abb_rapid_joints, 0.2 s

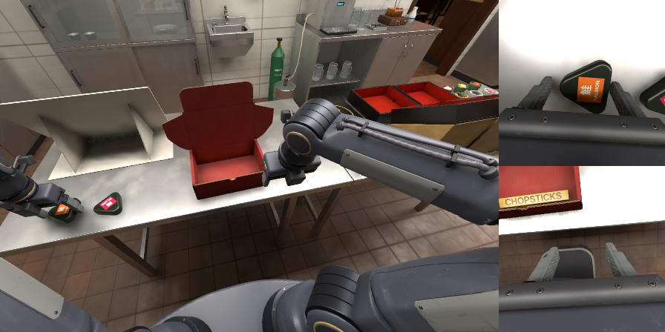R joints -40 -10 -8 116 -30 71 38, 338 -170 146, 31 0 -95, -1 -100 0, 70. L joints 3 24 -33 85 1 57 -36, 468 457 17, 14 -1 -99, -4 -100 0, 88. Torso joints 386. Base. Camera 49 -18 548, 65 -16 -74, -23 -97 0
T_ROB_R: MoveAbsJ [-40.4,-10.0,-8.5,116.2,-29.6,70.6,38.3], vmax, fine, tool0;
T_ROB_R: g_MoveTo 70.0;
T_ROB_L: MoveAbsJ [2.8,23.6,-33.4,84.9,1.0,57.4,-36.2], vmax, fine, tool0;
T_ROB_L: g_MoveTo 87.6;
Set_torso [385.6];
Set_base [0.0,0.0,0.0];

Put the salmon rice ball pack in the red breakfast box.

T_ROB_L: MoveAbsJ [2.9,23.7,-33.3,85.2,1.1,57.0,-36.2], vmax, fine, tool0;
Set_base [0.0,-0.1,0.0];
